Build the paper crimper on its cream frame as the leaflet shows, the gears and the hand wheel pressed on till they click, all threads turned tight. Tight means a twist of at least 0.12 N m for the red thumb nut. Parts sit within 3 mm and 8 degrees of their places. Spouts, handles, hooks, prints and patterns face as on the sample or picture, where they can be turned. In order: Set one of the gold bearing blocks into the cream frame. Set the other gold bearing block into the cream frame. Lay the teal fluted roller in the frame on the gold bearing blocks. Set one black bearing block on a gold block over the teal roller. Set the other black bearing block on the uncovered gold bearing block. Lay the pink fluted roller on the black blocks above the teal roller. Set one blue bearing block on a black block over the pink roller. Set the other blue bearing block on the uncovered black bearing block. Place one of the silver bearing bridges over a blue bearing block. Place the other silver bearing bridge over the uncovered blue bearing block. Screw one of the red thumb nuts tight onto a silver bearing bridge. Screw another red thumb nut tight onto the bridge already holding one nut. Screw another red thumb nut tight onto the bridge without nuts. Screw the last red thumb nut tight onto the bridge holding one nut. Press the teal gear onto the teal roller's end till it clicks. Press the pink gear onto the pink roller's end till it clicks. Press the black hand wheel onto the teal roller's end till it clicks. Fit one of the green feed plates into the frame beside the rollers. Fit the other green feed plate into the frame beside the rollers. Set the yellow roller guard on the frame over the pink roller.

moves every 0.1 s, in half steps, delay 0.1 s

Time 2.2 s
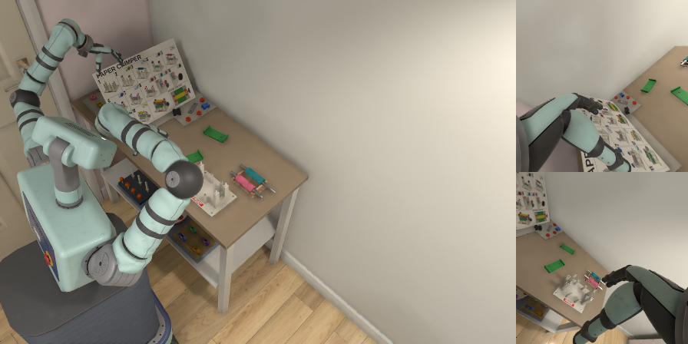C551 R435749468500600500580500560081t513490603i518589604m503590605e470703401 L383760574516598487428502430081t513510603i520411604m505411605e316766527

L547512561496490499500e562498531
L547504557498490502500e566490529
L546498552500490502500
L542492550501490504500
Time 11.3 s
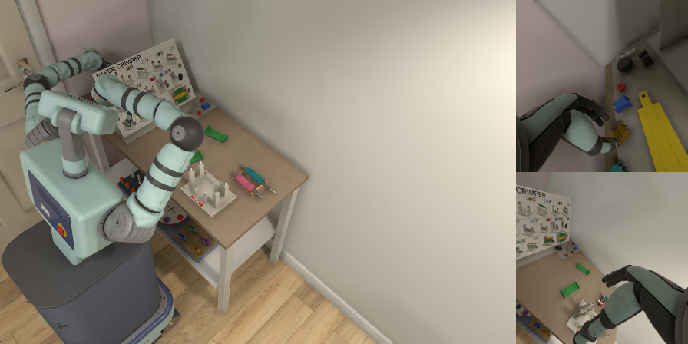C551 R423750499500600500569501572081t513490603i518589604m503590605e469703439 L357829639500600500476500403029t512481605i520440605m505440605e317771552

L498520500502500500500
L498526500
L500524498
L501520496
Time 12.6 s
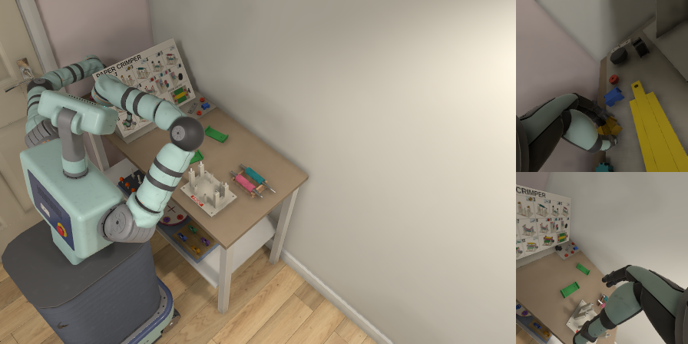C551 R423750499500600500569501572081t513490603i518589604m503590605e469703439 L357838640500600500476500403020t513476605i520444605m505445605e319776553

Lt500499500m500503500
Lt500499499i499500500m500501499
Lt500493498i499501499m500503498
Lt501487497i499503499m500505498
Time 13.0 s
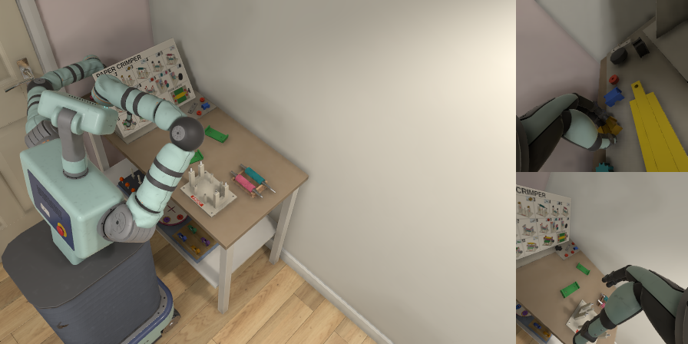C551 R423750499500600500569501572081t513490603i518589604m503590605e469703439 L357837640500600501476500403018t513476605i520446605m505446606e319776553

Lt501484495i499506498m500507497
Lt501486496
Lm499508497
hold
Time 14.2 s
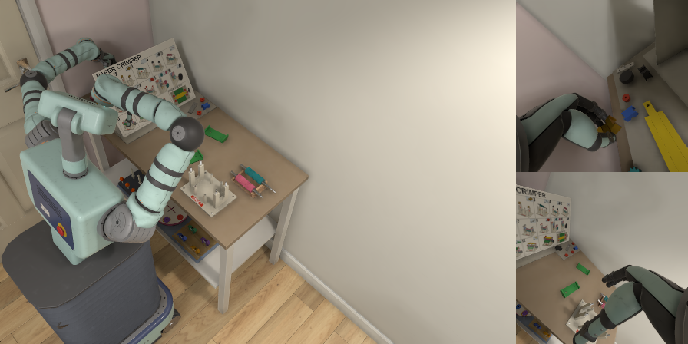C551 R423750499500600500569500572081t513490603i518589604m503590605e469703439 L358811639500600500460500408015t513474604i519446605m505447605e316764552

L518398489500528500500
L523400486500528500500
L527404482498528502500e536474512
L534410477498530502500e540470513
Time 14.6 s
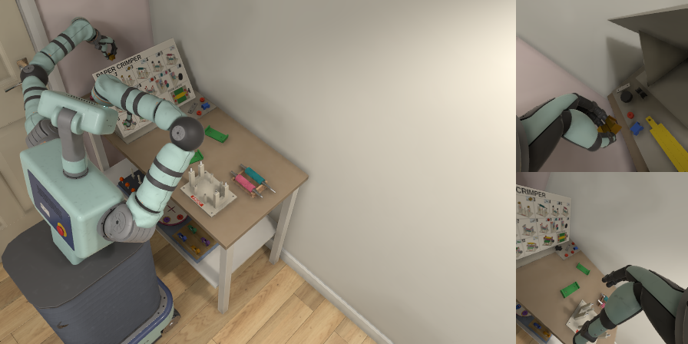C551 R423750499500600500569501572081t513490603i518589604m503590605e469703439 L362792638500600500444500417015t513474604i519446605m505447605e318760553

L541414474498532500500t500487496e545472512
L548422470498532502500e551480513
L553428464500530502500
L560440457500532502500
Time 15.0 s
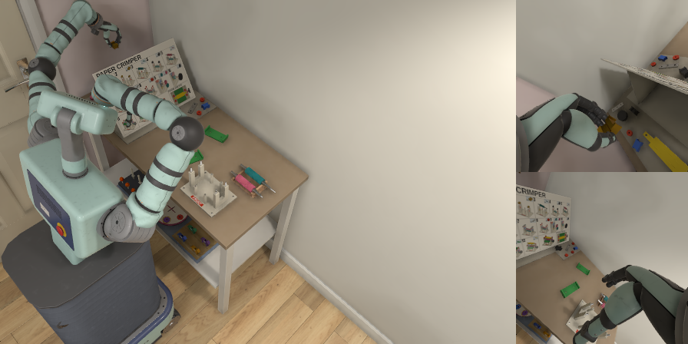C551 R423750499500600500569501572081t513490603i518589604m503590605e469703439 L371774633498600498425498434015t513474604i519446605m505447605e327753556

L563450452500532502500
L566464446500532500500
L569476443498532500500
L569488443498532502500
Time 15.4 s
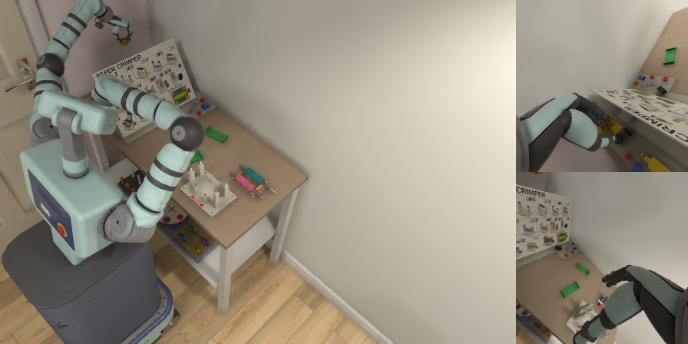C551 R423750499500600500569501572081t513490603i518589604m503590605e468703439 L385763623497600499411497454015t513474604i519446605m505447605e334750557

L569496439500534500500
L566504436500534500500
L562512435498534500500
L560516435498532500500
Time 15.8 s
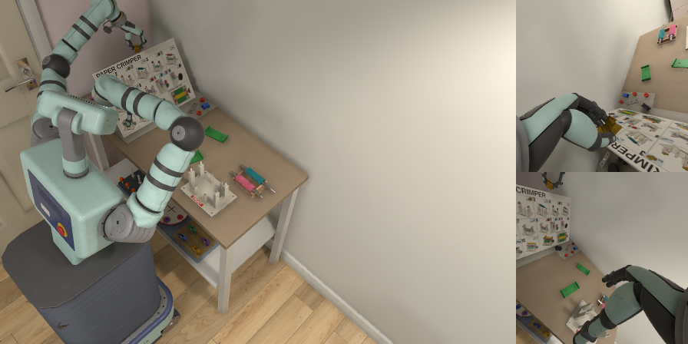C551 R423750499500600500569501572081t513490603i518589604m503590605e468703439 L402763609495600500402495481015t513474604i519446605m505447605e339753558

L560522433498532500500t499487496i500506499
L558526433498532500500
L556528432500532500500
L552530432500532500500
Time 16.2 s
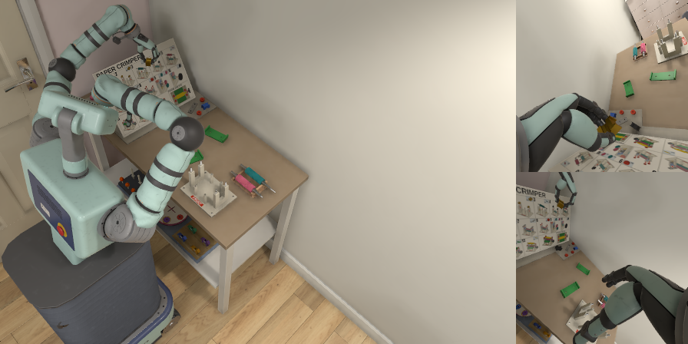C551 R423750499500600500569501572081t513490603i518589604m503590605e468703439 L415769595495600501400495506015t512474604i520446605m505446605e343757559

L550532429498532498500
L551534427498532498500
L551536427498532498500
L549538425498530498500
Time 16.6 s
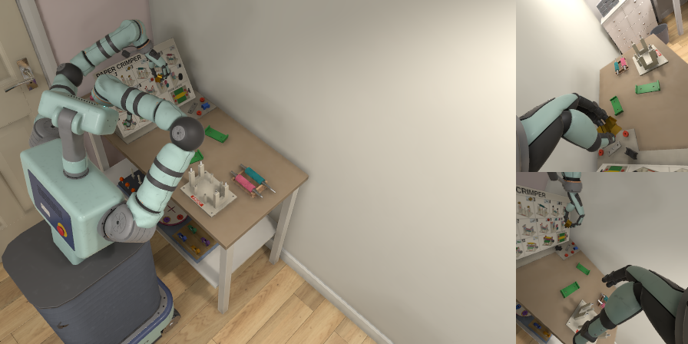C551 R423750499500600500569501572081t513490603i518589604m503590605e468703439 L426776581496600502404496528015t512474604i520446605m505446605e347762560

L547538425500530500500
L546538423500528500500
L544540420498528498500
L542540418498526498500
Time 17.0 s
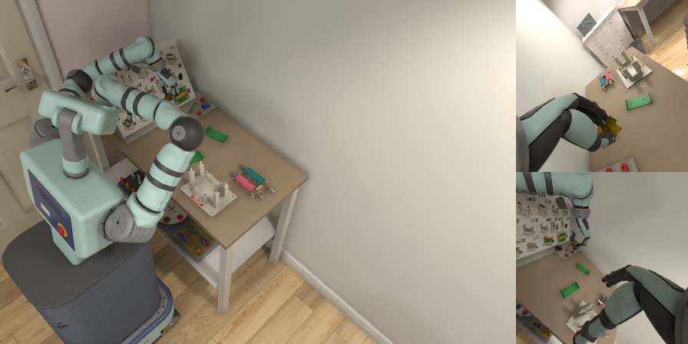C551 R423750499500600500569501572081t513490603i518589604m503590605e468703439 L437786565497600502413496549015t511474604i520446605m505446605e355769559

L543538416498524498500
L541538414498522498500
L541538412498520498500
L539534411498512498500
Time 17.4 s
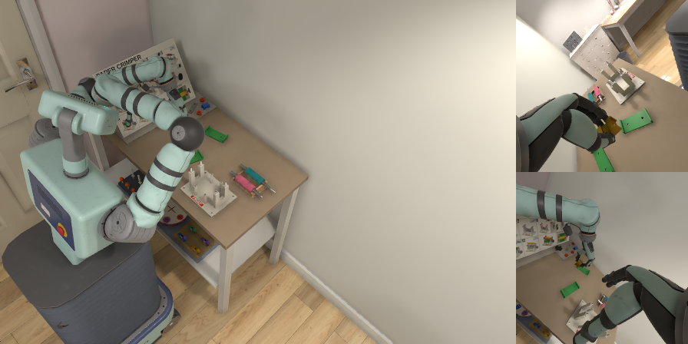C551 R423750499500600500569501572081t513490603i518589604m503590605e468703439 L448797544499600502425498566015t511474604i520446605m505446605e366778557

L538532409498504498500t502487496
L538526407
L536520405498500500500
L537510403
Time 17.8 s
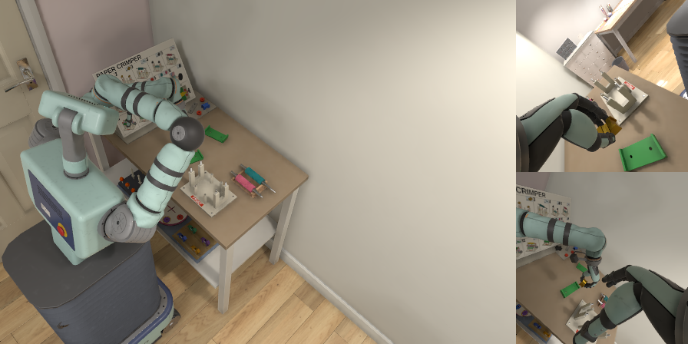C551 R423750499500600500569501572081t513490603i518589604m503590605e468703439 L457804524500600501428499569015t512474605i520446605m505446605e375783553

L538502405498500498500e554514469
L538498421
L530500442
L517518468
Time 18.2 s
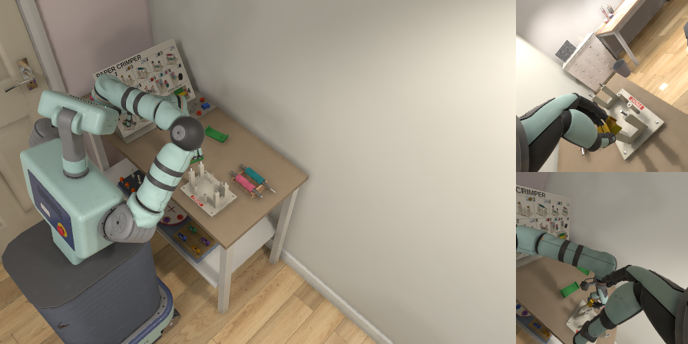C551 R423750499500600500569500572081t513490603i518589604m503590605e468703439 L464805507500600500428500569015t512474605i520446605m505446605e384784548

L506534491
L498526500
hold
hold
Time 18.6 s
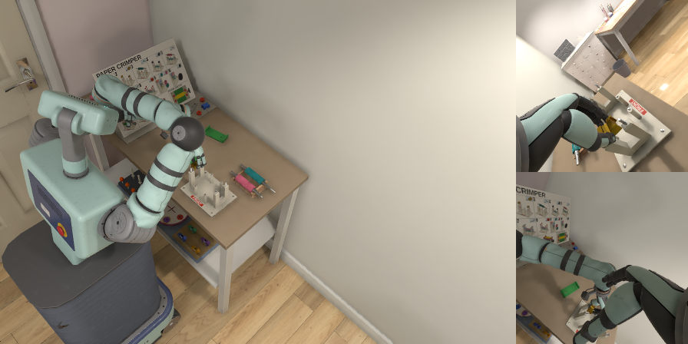C551 R424750499500600500569501572081t513490603i518589604m503590605e468703439 L467811503500600500428501569015t512474605i520446605m505446605e386788545

hold
hold
hold
L498498500
L498500500
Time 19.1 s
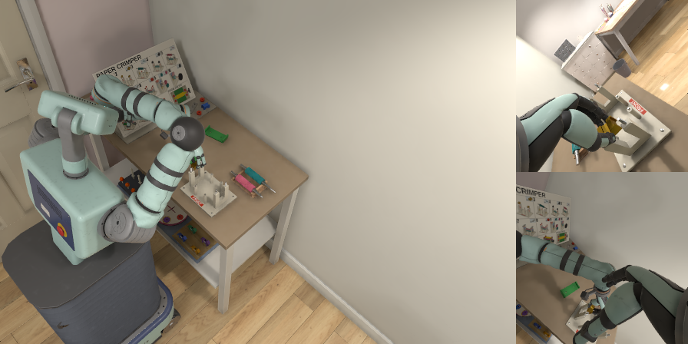C551 R424750499500600500569501572081t513490603i518589604m503590605e468703439 L467811504501600500428501569015t512474605i520446605m505446605e386788545

L498498500
hold
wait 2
L500498498
L500500498498502500500
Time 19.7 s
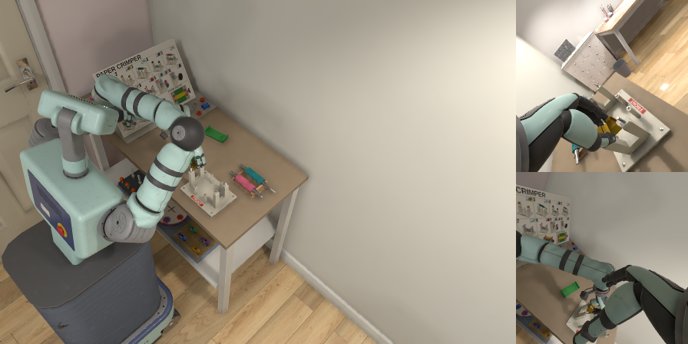C551 R423750499500600500569501572081t513490603i518589604m503590605e468703439 L466811504501600500428501569015t512474605i520446605m505446605e386788545

L500502498498502502500
L498502498498500502500
L498504498
L498506498
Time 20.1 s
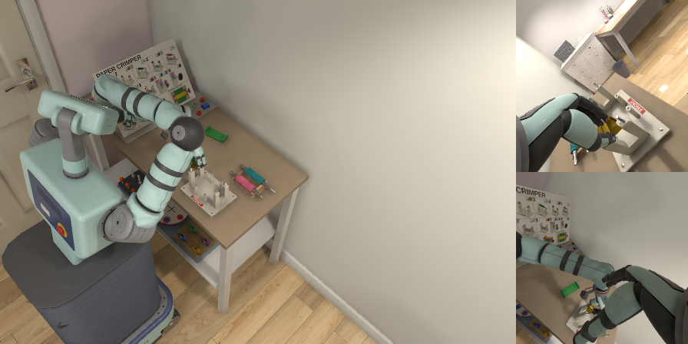C551 R424750499500600500569501572081t513490603i518589604m503590605e468703439 L467812504500600498428501570015t512474605i520446605m505446605e386789545

L498506498500502500500
L500508498
L500508498
L498508498
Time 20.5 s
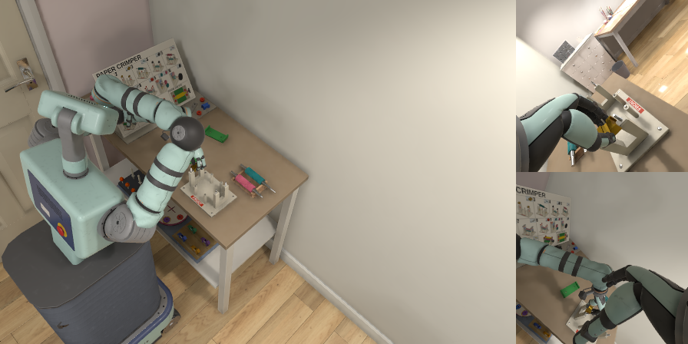C551 R423750499500600500569501572081t513490603i518589604m503590605e468703439 L467815504500600498429502570015t512474605i520446605m505446605e386791545

L498508498
L498508498
L498506498
L500506498
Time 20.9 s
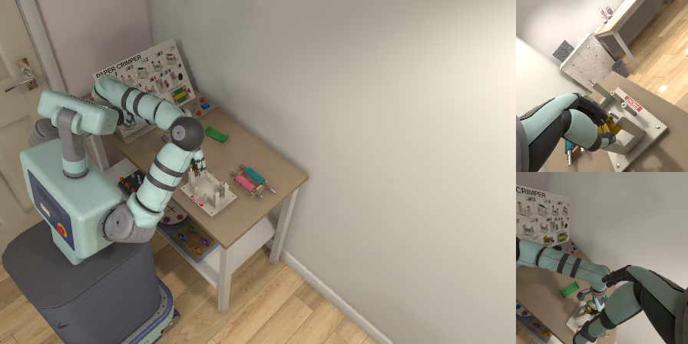C551 R423750499500600500569501572081t513490603i518589604m503590605e468703439 L467818504500600498429501570015t512474605i520446605m505446605e385792544

L500508498t502487496i499506498m500507498
L498508498
L498508498
L498508498
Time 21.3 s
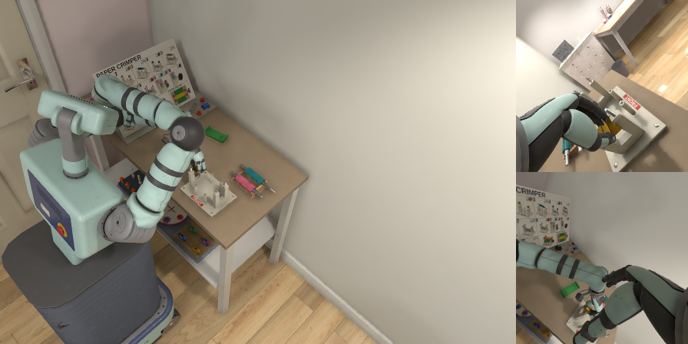C551 R423750499500600500569501572081t513490603i518589604m503590605e468703439 L467820504500600498429502570015t513474605i520446605m505446606e385794544

L498508498
L498508498
L498506498
L498506498
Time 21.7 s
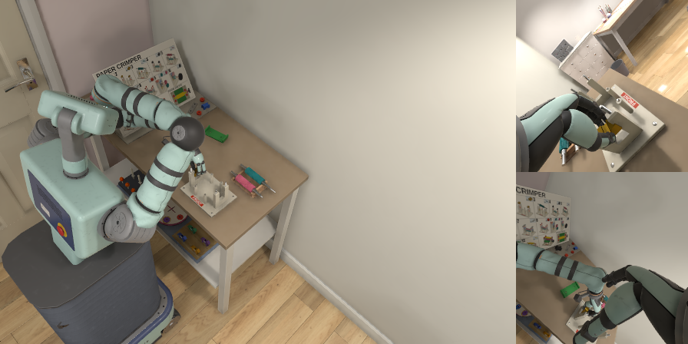C551 R424750499500600500569501572081t513490603i518589604m503590605e468703439 L467822504500600498429502570015t513474605i520446605m505446606e384795543

L498508498
L498508498
L500508498
L500508498
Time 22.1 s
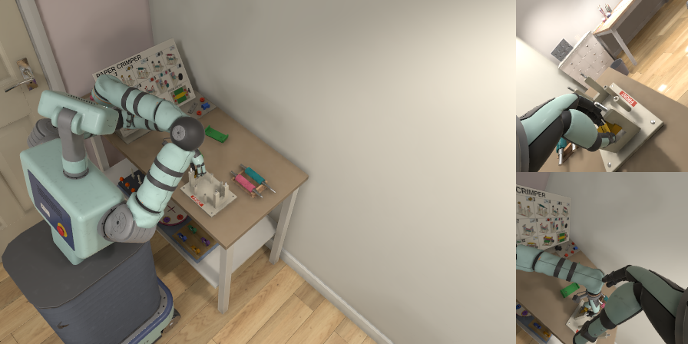C551 R424750499500600500569501572081t513490603i518589604m503590605e468703439 L467825504500600498429502570015t513474605i520446605m505446606e384797542

L498508498
L498508498
L498508498
L498508498
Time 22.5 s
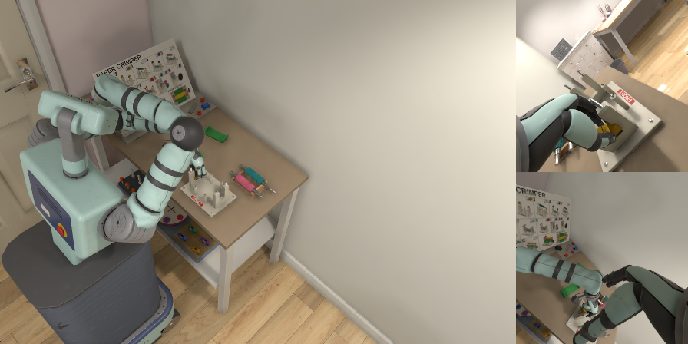C551 R423750499500600500569501572081t513490603i518589604m503590605e468703439 L467828504500600498429502570015t513474605i520446605m505447606e383798542

L498508498
L498506498
L500504498
hold
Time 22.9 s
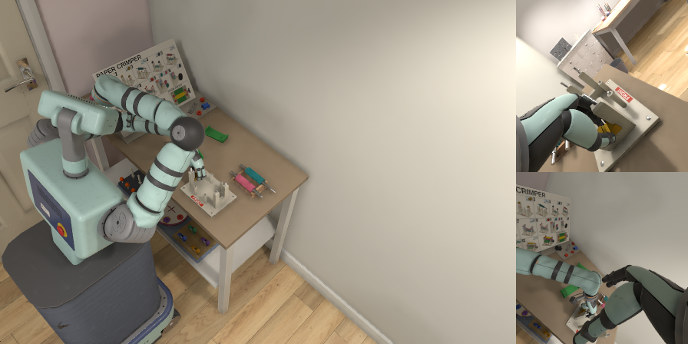C551 R423750499500600500569501572081t513490603i518589604m503590605e468703439 L467830504500600498429502570015t513474605i520446605m505447606e383799541

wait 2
Lt501490497i499505499m500505498
Lt500497499i500502499m500502499
Lt500501500i500499500m500499500
Lt500501500i500498500
Lt500501500i500498500m500498500
Lt500502500i500497500m500497500
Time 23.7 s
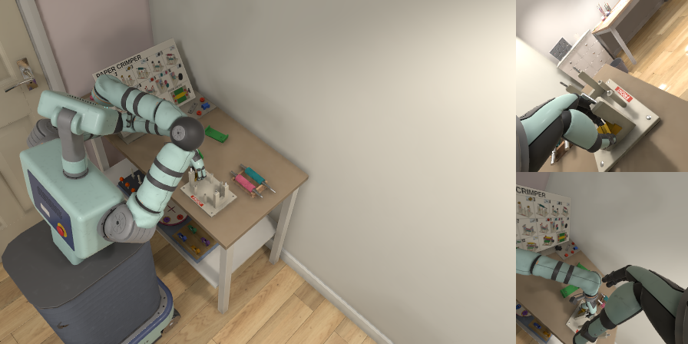C551 R424750499500600500569501572081t513490603i518589604m503590605e468703439 L467830504500600498429501570019t513476605i520444605m505445606e383799541

Lt500506500i500495500m500494500
Lt500505500i500497500m500496500
Lt500503500
hold
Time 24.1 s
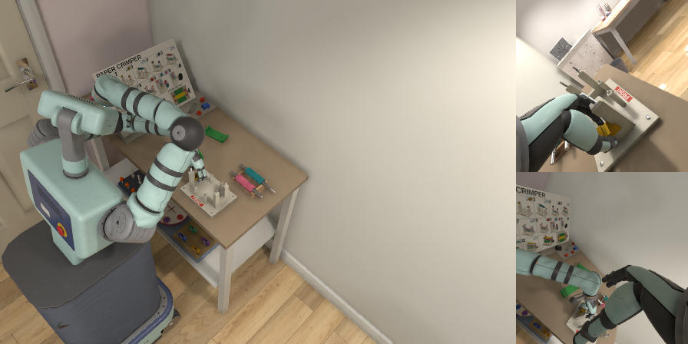C551 R423750499500600500569501572081t513490603i518589604m503590605e468703439 L467830504500600498429501570028t512481605i520441605m505440606e383800541

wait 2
L498470498
L498442498
L498422500e514462513
L496412501500498500500
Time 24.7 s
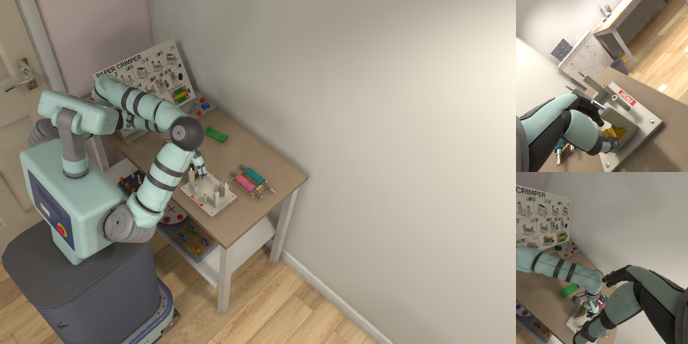C551 R423750499500600500569501572081t513490603i518589604m503590605e468703439 L467824504500600498429502570028t512481605i520441605m505440606e384796543

L482416511500492500500
L465424527500486500500
L451436540500482502500
L441446549500480502500
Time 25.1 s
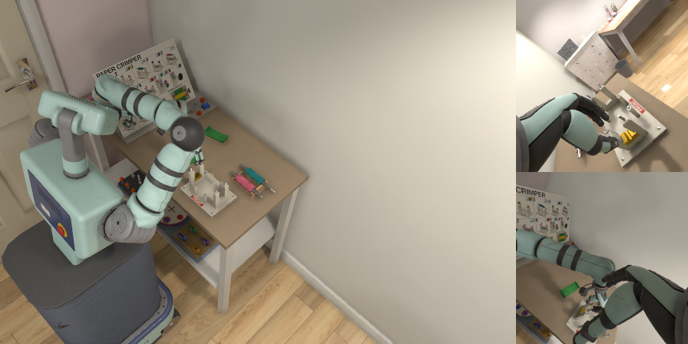C551 R424750499500600500569501572081t513490603i518589604m503590605e468703439 L463806507500600498425502566028t512481605i520441605m505440606e382786548

L443458551500482500500
L448466546500484500500
L455474537500488502500
L467480529500492502500
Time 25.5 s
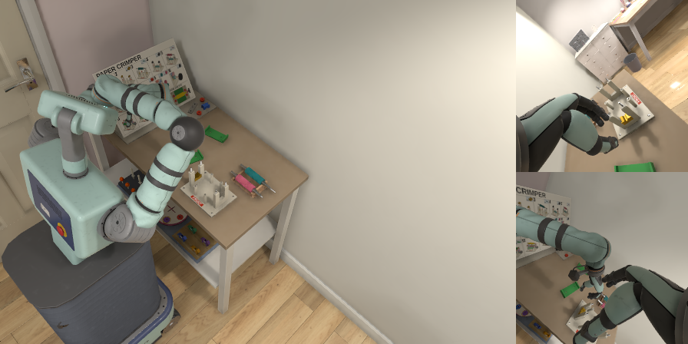C551 R423750499500600500569501572081t513490603i518589604m503590605e468703439 L449796519501600498416502554028t512481605i520441605m505440606e365778557

L482488513
hold
L500498498
hold
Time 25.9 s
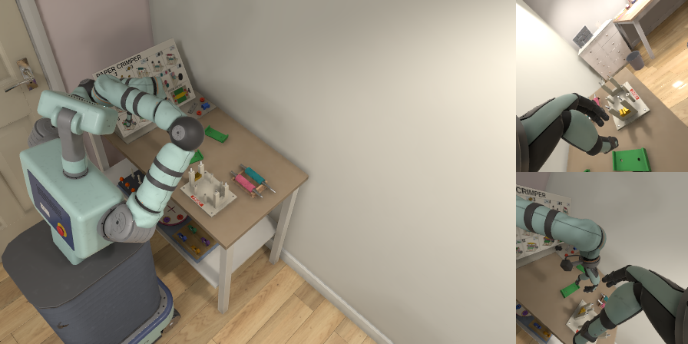C551 R423750499500600500569501572081t513490603i518589604m503590605e468703439 L446794522500600498414502551028t512481605i520441605m505440606e362777557

hold
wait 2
L501496496
hold
hold
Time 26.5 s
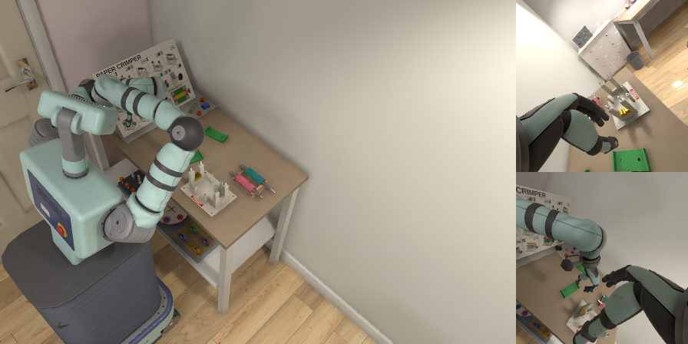C551 R423750499500600500569501572081t513490603i518589604m503590605e468703439 L446794522500600498414501552028t512481605i520441605m505440606e363777557

hold
B500496500
B500485500
B500470501
B500457501
